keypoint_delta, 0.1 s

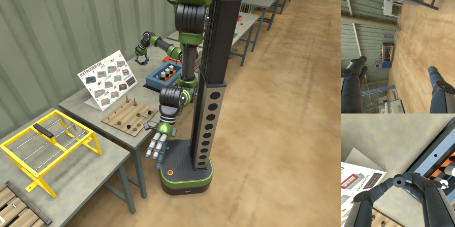R -221 818 1466, -1 99 17, 97 -3 23, 15, tips 0 -16 144, 12 17 146, -12 14 146. L -47 600 401, -27 34 -90, 10 94 33, 126, tips 0 75 145, 12 -74 147, -12 -74 147. Base. Camera 1846, 1 68 73, 100 -1 0

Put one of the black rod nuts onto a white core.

R538477548523500504495501485t500510496i500491497m500489496 L500500500 B500500500
